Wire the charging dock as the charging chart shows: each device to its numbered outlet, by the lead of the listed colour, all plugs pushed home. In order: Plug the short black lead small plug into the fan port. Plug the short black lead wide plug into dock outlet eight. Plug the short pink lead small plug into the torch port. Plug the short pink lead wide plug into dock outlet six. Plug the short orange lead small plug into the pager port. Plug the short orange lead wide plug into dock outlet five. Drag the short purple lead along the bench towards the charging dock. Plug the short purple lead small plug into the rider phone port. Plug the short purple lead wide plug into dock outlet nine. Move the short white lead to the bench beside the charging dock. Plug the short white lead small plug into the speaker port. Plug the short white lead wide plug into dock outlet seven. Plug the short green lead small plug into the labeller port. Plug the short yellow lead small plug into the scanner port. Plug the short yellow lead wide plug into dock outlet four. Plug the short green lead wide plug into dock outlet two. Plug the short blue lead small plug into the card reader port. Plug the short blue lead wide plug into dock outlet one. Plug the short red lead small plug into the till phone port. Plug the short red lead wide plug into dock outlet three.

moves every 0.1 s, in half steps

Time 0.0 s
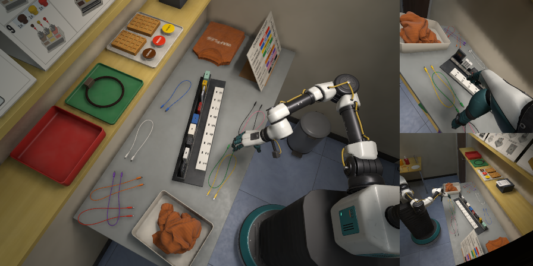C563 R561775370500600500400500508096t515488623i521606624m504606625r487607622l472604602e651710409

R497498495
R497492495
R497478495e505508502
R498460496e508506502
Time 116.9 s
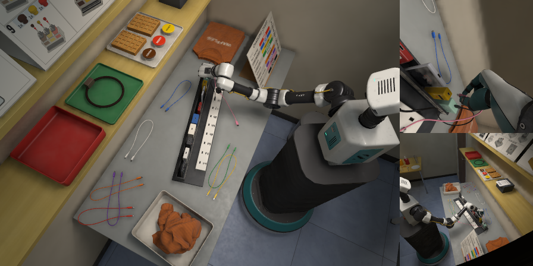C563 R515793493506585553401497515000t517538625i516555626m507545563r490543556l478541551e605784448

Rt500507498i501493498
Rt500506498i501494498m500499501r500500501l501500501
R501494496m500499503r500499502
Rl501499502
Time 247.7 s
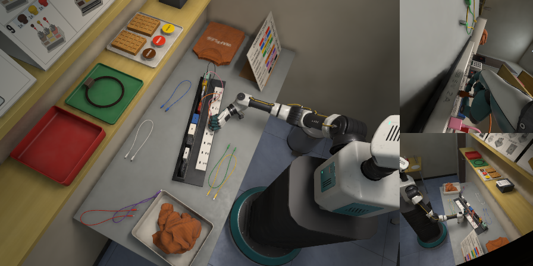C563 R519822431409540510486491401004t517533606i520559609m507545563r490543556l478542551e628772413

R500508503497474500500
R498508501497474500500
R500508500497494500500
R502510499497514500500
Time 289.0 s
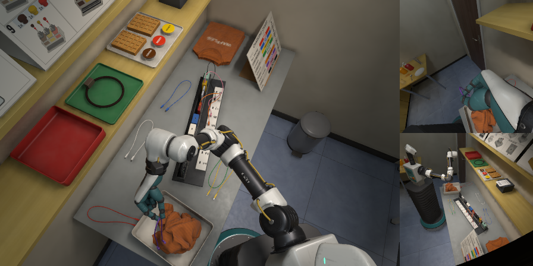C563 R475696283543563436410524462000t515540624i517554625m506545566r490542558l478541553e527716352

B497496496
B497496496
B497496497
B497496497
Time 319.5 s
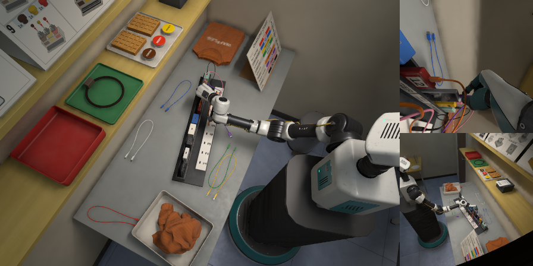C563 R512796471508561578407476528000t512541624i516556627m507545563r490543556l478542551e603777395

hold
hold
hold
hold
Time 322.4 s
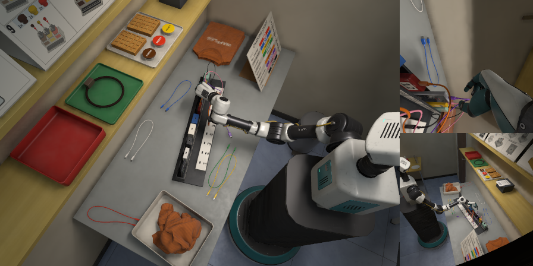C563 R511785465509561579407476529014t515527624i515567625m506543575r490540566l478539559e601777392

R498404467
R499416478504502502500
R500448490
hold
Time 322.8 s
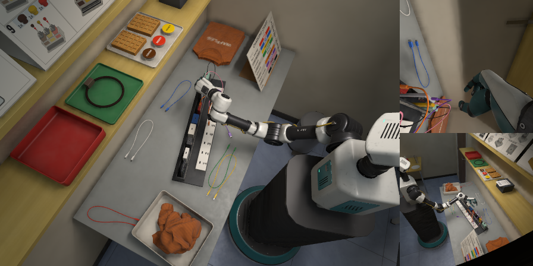C563 R511772461510559580408474530014t515527624i515567625m506543575r490540566l478539559e598776390

R503494498
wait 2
Rt500499500i500502500
Rt500491502i499511502
Rt500477502i499525501
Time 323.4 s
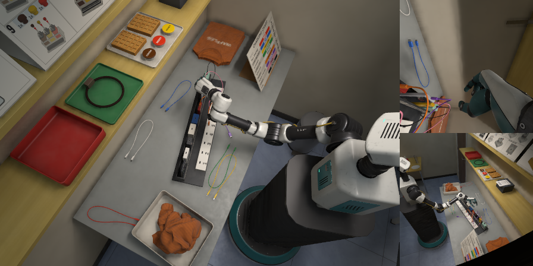C563 R511772461510559580408474530017t515525625i515570626m506543575r490540566l478539559e598776390

Rt500467500i500530500
Rt500470497i500527496
Ri501516497
hold
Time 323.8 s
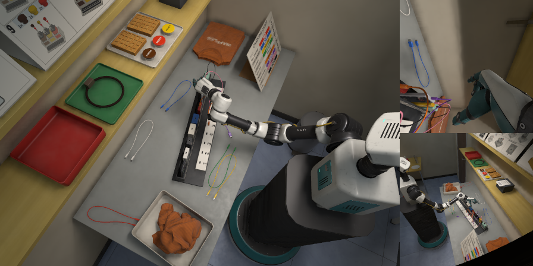C563 R511772461510559580408474530068t515491624i515603624m506543575r490540566l478539559e598776390

hold
hold
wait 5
R500470497t500506501i499494501
R500444497501502502500t500516501i499483500
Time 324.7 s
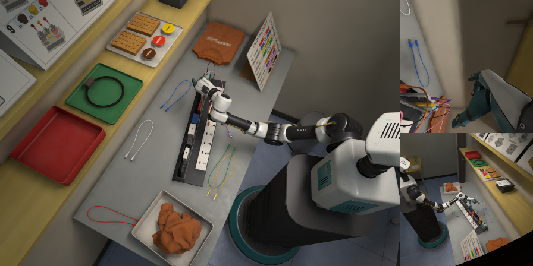C563 R511771461510559580408475530070t515489623i515604624m506543575r490540566l478539559e597776390

R500420497t500516499i500483498
R503420498501502502500t500513495i500486492
R503420498t500511488i501487484
R503432498503500500500t501510485i501489486
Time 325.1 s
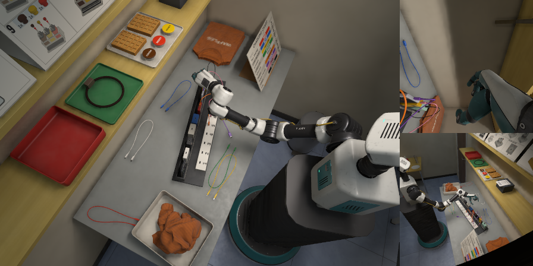C563 R511756461510559580409473531039t515509619i515582617m506543575r490540566l478539559e592771391

R502456496t501510487i501491491
R502480496501500502500t501512493i501491498
Rt501510497i501494499
Rt501505499i501495500
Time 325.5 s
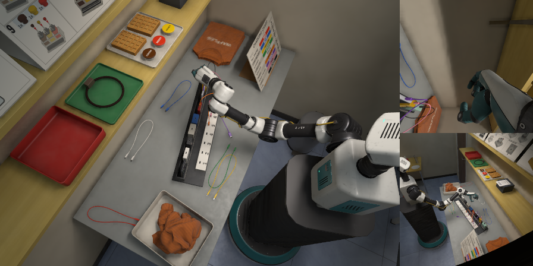C563 R511751461509558581409472531020t516522607i517570608m506543575r490540566l478539559e590770392

R502496499
Rt500499500
hold
Rt500501500
Rt500503499i500496498m500500499 B500504501
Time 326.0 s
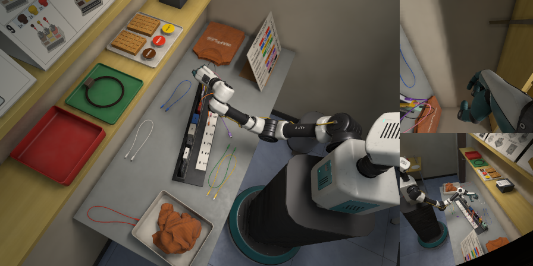C563 R511751461509558581409472531018t517523607i517568608m506543575r490540566l478539559e590770392

Rt500502499i500498499 B500516504
Rt500501500i500501500 B501533508
B501546511
Rm500500501 B501552512
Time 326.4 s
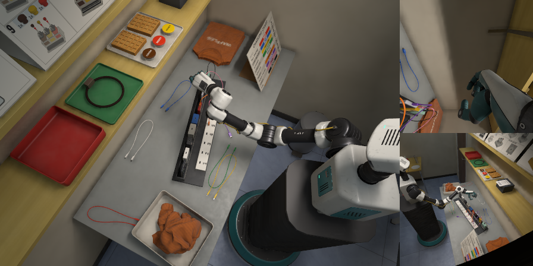C563 R506751449508559581408472529015t517526606i517568607m506543574r490540566l478539559e586770379

B501549512
B501539510
B501521505
hold
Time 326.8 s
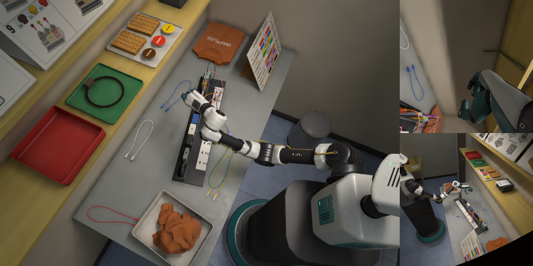C563 R499749426506557582408472526016t517526606i517568608m506543575r490540566l478539559e582770363

hold
hold
hold
hold
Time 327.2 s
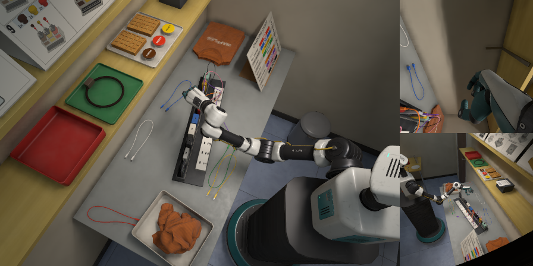C563 R500751431506559581408472527016t517526606i517568608m506543575r490540566l478539559e582770363

hold
hold
hold
hold
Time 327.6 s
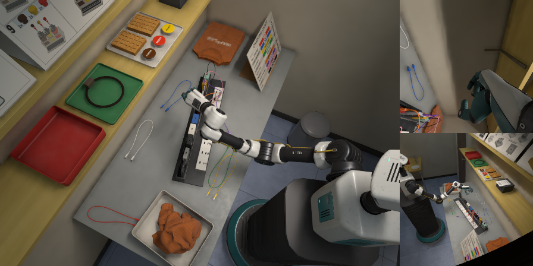C563 R499750428506558581408472526016t517526606i517568608m506543575r490540566l478539559e582770363

hold
hold
R501500494
R502512496e499518503
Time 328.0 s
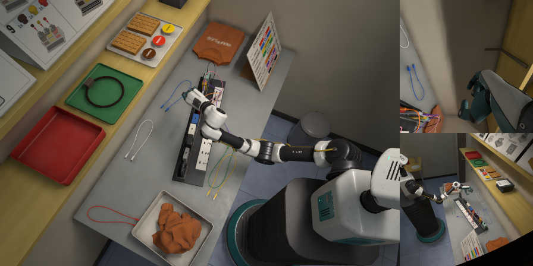C563 R499751429506558581408472526016t517526606i517568608m506543575r490540566l478539559e582770363

R503532498e501536504
R502552499e502552503
R502554499e502552503
R501548497e502550503
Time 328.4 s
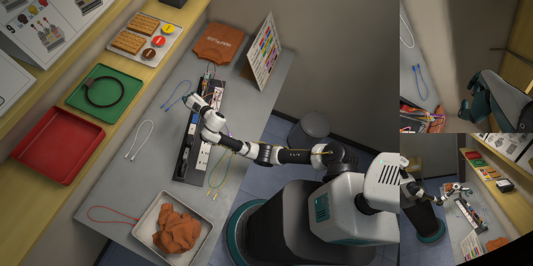C563 R499760429506558581408472526016t517526606i517568608m506543575r490540566l478539559e583778363

R502540496e499548503
R502536496e496546505
R503534498e496546505
R503528498e493544507
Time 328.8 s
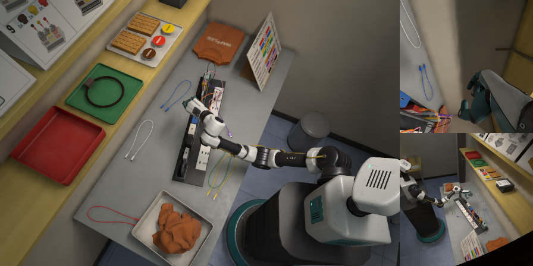C563 R499769429506558581408472526016t517526606i517568608m506543575r490540566l478539559e583788363

R502514499e492532506
hold
hold
hold
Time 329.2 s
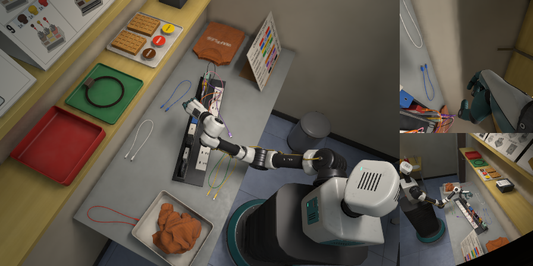C563 R499771429505558581408472526016t517526606i517568608m506543575r490540566l478539559e581792364

hold
R502500496
R508502497494500499500
R522512497481498496500
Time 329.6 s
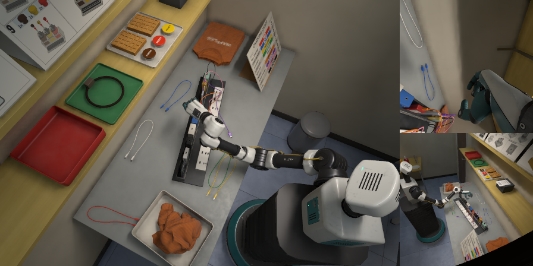C563 R500772429506559580408473527016t517526606i517568608m506543575r490540566l478539559e581792364

R542522498464496490500
R560530496453490481500
R570532493449484472500
R574534491452476465500
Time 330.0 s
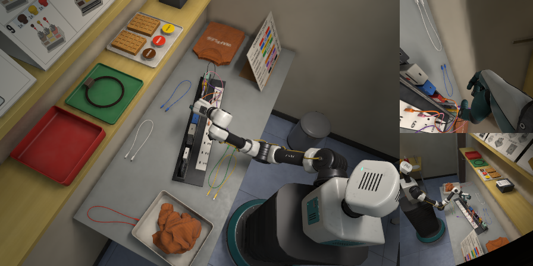C563 R510779427509578561404491526016t517526606i517569608m506543575r490540566l478539559e587791374

R571534490459470460500
R570534489462464458500
R568534490464462457500
R565536492465460459500
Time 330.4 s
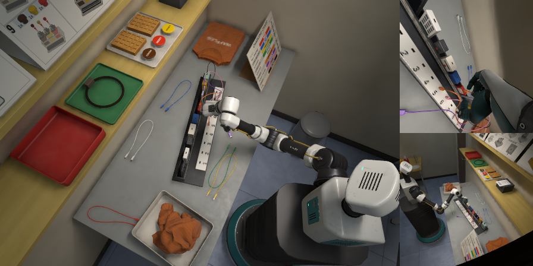C563 R524786425521588543403522502016t517526606i517569608m506543575r490540566l478539559e597785390

R562544492462458463500
R559552494458460470500
R557560495451464478500
R555568499444472485500
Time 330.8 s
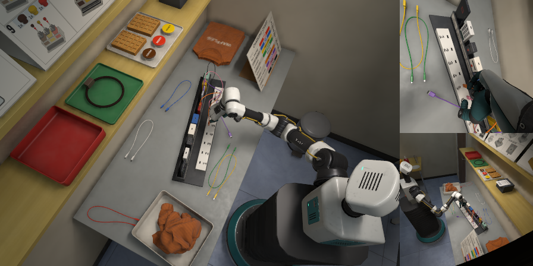C563 R536797423531591526414539467016t517525606i517569608m506543575r490540566l478539559e610777403

R552576498438480494500
R547582502436496505500
R541580503437510511500
R537572504446520513500
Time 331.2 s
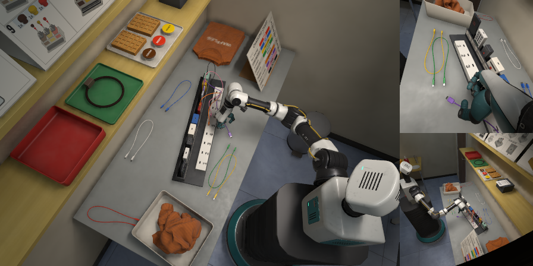C563 R546813422531594488417520448016t517525606i517569608m506543575r490540566l478539559e623769410

R531560503456524513500
R526548502465524512500
R518532502475520510500
R512516499
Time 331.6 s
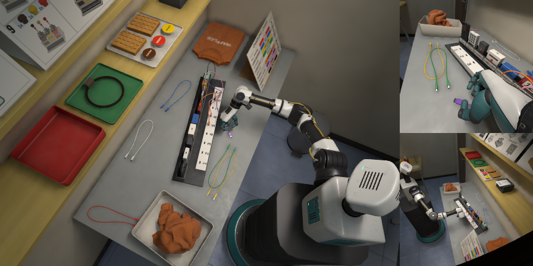C563 R551823422519590460409501459016t517525606i517569608m506543575r490540566l478539559e629767412

R503504498497504502500
R501498497
hold
hold
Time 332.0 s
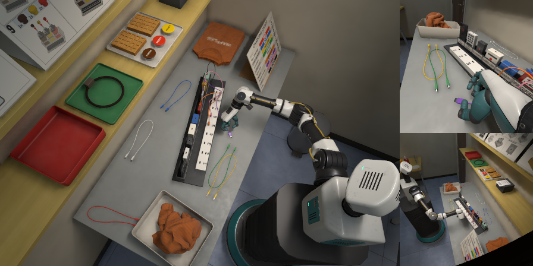C563 R551824422518589458408500460016t517525606i517569608m506543575r490540566l478539559e630767412

hold
R503518493500498500500
R502538489
R501552487499496498500
R500550490
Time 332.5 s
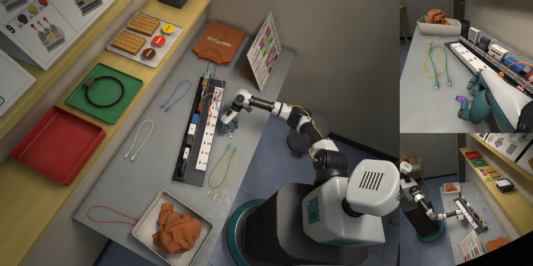C563 R551831421519589458409500459016t517525606i517569608m506543575r490540566l478539559e628772409

R500542493502498499500
R502530496
R502514496
R503504498
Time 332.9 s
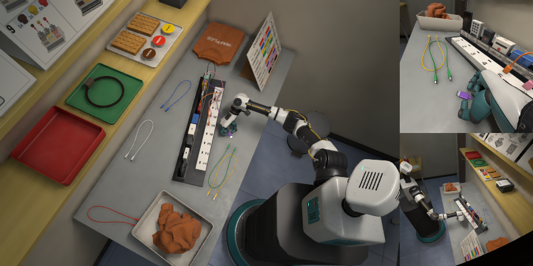C563 R551838420520589459409501458016t517525606i517569608m506543575r490540566l478539559e625776406

hold
hold
R501496497
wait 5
R499496496
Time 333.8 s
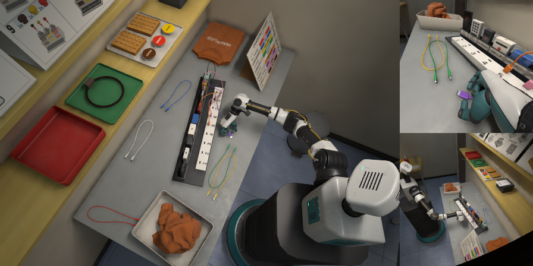C563 R551838420520589459409501458016t517525606i517569608m506543575r490540566l478539559e625776406

hold
hold
hold
R502498499
hold
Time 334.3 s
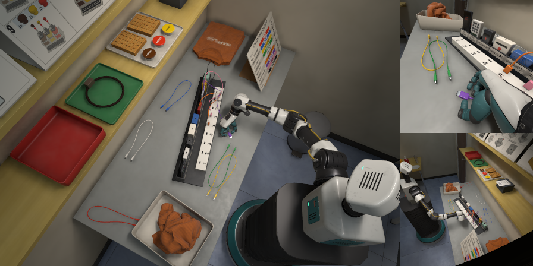C563 R551838420520589459409501458016t517525606i517569608m506543575r490540566l478539559e625777406

R502500499
hold
R501500497
hold
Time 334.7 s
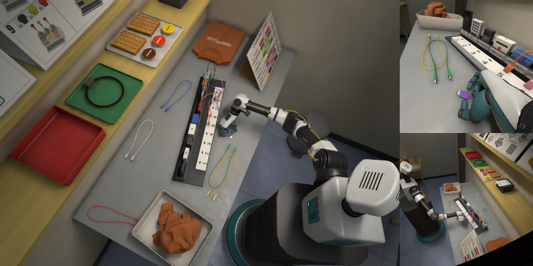C563 R551839420520589459409501458016t517525606i517569608m506543575r490540566l478539559e624777406

R501500497
hold
R502500499
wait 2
Rt500505500i500495500
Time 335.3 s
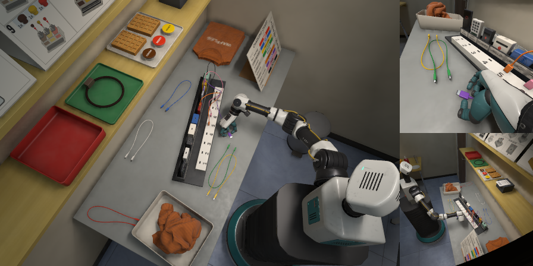C563 R551839420519589459409501458016t518526606i518568607m506543575r490540566l478539559e624777406

hold
hold
Ri500496500
R502498496i500496501
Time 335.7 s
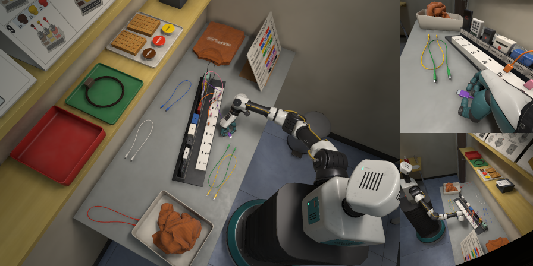C563 R551839420519589459409500458009t518530606i518564607m506543574r490540566l478539559e624777406

Rt499501501i500496501
Rt500503500i501496500
Rt500504500i501495500
Rt500501500i500499500
